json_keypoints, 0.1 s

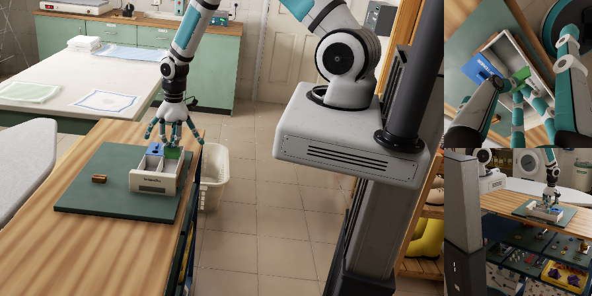R 540 -158 996, -1 1 -100, -23 97 1, 6, tips 0 -10 147, 95 -31 143, 7 9 147, -7 9 147, -90 -29 144. Camera 79 922 1582, 23 -86 -45, -95 -30 9
{"arm": {"points": [541.3, -159.4, 1116.2, 543.4, -170.9, 996.0, 537.4, -145.5, 996.3], "thumb": [0.0, -10.4, 146.7], "index": [95.0, -30.9, 143.2], "middle": [6.5, 8.9, 147.2], "ring": [-6.9, 9.5, 146.7], "little": [-90.1, -29.3, 144.5]}}

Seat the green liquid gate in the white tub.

{"arm": {"points": [541.0, -159.1, 1091.2, 542.2, -167.5, 971.1, 537.6, -148.1, 971.3], "thumb": [0.0, -1.4, 141.6], "index": [100.6, -32.9, 139.8], "middle": [1.1, 1.6, 142.2], "ring": [-3.0, 3.7, 142.6], "little": [-89.9, -29.1, 144.6]}}
